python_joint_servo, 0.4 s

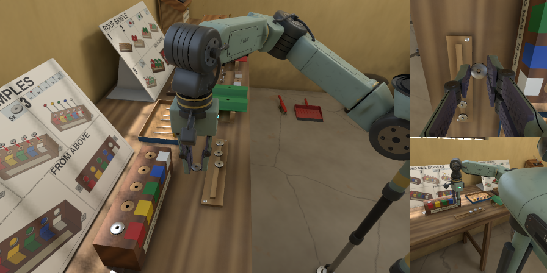R joints 20 112 -78 100 -65 97 -26, 620 265 102, -1 0 -100, 95 33 -1, 23. Torso joints 577. Base. Camera 438 604 479, 34 -71 -62, -90 -44 1
arm.servo_j([0.358, 1.954, -1.359, 1.740, -1.142, 1.702, -0.450])
arm.gripper.move(0.023)
torso.move(0.577)
base.move(0.000, 0.000, 0.000)

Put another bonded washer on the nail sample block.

arm.servo_j([0.010, 1.968, -1.479, 1.290, -1.201, 1.761, -0.563])
arm.gripper.move(0.019)
